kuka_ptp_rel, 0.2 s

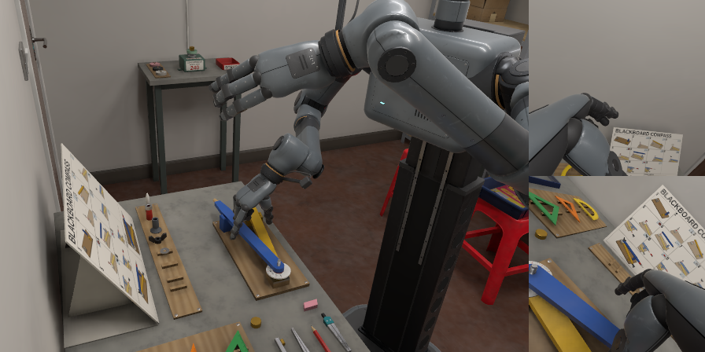R joints -12 40 -38 125 -11 -71 59, 422 -208 91, 0 -7 -100, 99 -15 1, 69, tips 16 -11 122, 29 104 124, 6 44 78, -13 40 66. L joints 63 46 -24 86 -97 67 -129, 612 1 558, -10 -76 -64, -99 12 2, 96, tips 17 13 122, 29 -106 124, 6 -107 125, -18 -107 121. Torso joints 753. Camera 1057 527 791, -59 -64 -49, -76 65 6

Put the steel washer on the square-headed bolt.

R: GRIP(69.9)
R: SET_middle({middle_x 0.0, middle_y 0.5, middle_z -2.5})
